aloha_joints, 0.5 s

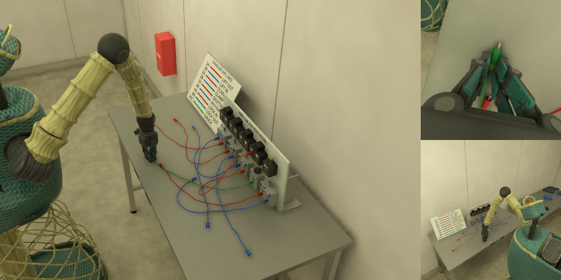R joints 136 -3 19 120 -34 -20 -48, 604 -56 19, 0 0 -100, 99 10 0, 14. Torso joints 646. Base. Camera 4 -1569 1368, 42 67 -61, 85 -53 0
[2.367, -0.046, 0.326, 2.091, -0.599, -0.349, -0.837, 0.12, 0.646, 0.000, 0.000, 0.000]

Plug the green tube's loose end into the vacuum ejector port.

[2.422, 0.001, 0.329, 2.102, -0.575, -0.404, -0.835, 0.00, 0.646, 0.000, 0.000, 0.000]
